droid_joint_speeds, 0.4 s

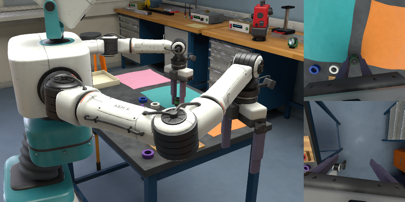R joints 86 59 -73 92 -92 103 -147, 485 -355 115, 0 0 -100, 0 -100 0, 128. L joints 81 34 -81 61 -98 90 54, 592 277 8, 0 0 -100, 45 -90 0, 34. Torso joints 355. Base. Camera -26 -1048 628, 32 86 -39, 93 -35 -2

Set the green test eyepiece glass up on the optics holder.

[0.00, 0.00, 0.00, 0.00, 0.00, 0.00, 0.00, 0.00, 0.02, 0.01, 0.01, 0.01, 0.01, 0.03, 0.01, 0.80, 0.000, 0.000, 0.000, 0.000]
